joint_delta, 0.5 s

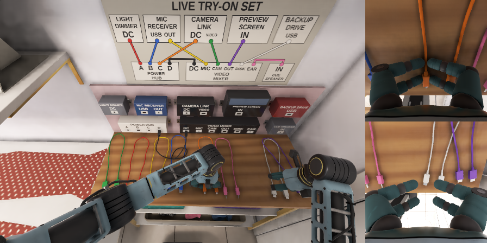R joints -16 9 23 127 18 -105 78, 340 -368 81, 18 0 -98, -1 -100 0, 24, tips 19 -20 109, 19 20 109, -19 20 109, -19 -20 109. L joints 33 -8 -65 68 27 -90 150, 374 -91 -8, -1 0 -100, -3 -100 0, 4, tips 19 10 109, 19 -10 109, -19 -13 109, -19 13 109. Torso joints 833. Base. Head 0 49. Camera 130 -2 671, 66 0 -75, 0 -100 0

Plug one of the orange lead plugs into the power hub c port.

R500500500501500500500499t500499500i500500500m500500501r500500500 L501503503515501487503496t500493500i500506500m500501499r500499499 B500500500
